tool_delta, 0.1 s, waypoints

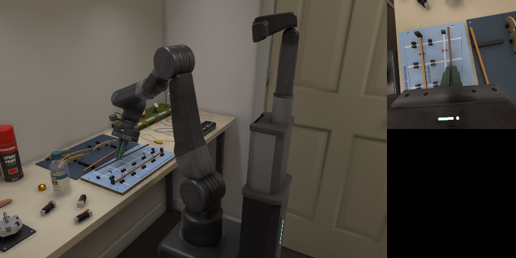R -303 568 1133, -28 87 -40, -83 -1 56, 4. Base. Camera 617, 0 37 93, 100 -1 0

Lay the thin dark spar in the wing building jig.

R494481507501500501496 B500500500
